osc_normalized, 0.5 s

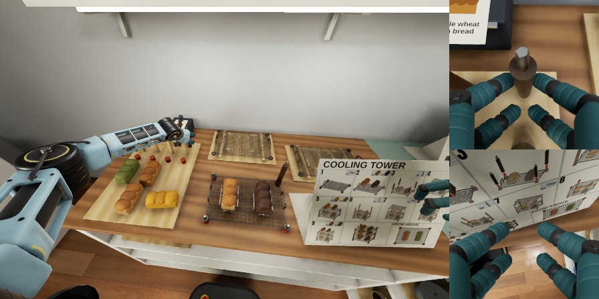R 352 -481 1081, 17 -4 -99, -21 -98 0, 27, tips 19 -22 131, 19 21 131, -19 21 131, -19 -21 131. L 707 265 929, 64 0 -77, 0 -100 0, 15, tips 19 15 130, 19 -16 131, -19 -11 130, -19 12 129. Base. Head 6 44. Camera 135 8 1432, 71 8 -70, 10 -99 0

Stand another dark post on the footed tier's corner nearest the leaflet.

[0.000, 0.000, 0.000, 0.000, 0.000, 0.000, 0.53, 0.000, 0.000, 0.000, 0.000, 0.000, 0.000, 0.000, 0.000, 0.000, 0.000, 0.000, 0.000, -0.003, -0.013, 0.239, 0.000, 0.000, 0.000, 0.99, 0.000, -0.040, -0.015, 0.000, 0.065, -0.038, 0.000, 0.056, -0.034, 0.000, -0.056, -0.028, 0.000, 0.000, 0.000, 0.000, 0.000]
